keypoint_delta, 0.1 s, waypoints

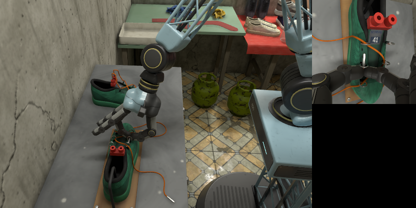R -80 616 545, -33 89 -31, -94 -30 15, 0, tips 0 -12 159, 30 106 171, 0 8 162, -30 107 171. Camera 701, 1 65 76, 100 -1 0

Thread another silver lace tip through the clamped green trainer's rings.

R500500498t500501497i500509493m500496495r500504497
